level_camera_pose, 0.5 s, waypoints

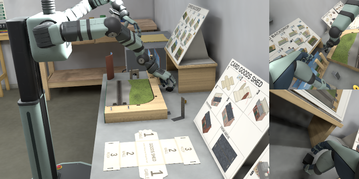R 152 560 1532, 26 94 24, 82 -8 -57, 44, tips 12 11 104, 20 67 106, 5 68 106, -9 34 55. L -41 323 1749, -11 95 -29, -93 0 37, 81, tips 13 10 103, 18 -89 104, 3 -89 105, -11 -90 102. Base. Camera 590, -2 35 94, 100 5 0
R538640633526594524582492443044t500500500i500500500m500500500r500500500 L490581687489595471407500537081t500500500i500500500m500500500r500500500 B500500500

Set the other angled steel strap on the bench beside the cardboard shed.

R539644633526594524581492442043
